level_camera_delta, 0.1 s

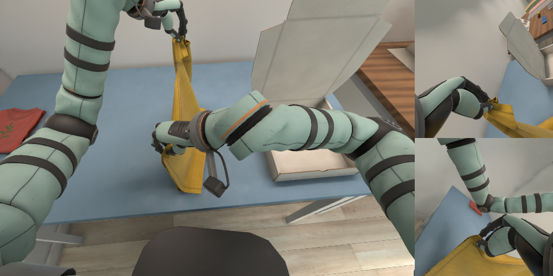R -84 330 188, -26 96 11, -88 -28 37, 0, tips 14 38 102, 19 51 106, 1 48 105. L -73 235 461, 14 96 22, -54 26 -80, 0, tips 16 -36 103, 18 -48 105, 7 -46 104. Base. Head 5 50. Camera 572, -1 83 55, 100 1 0

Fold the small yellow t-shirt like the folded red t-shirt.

R479519497499499498500t504531480i497473486m503488494 L479519498496502502500t503467478i498525486m497511494 B500500500 E501500
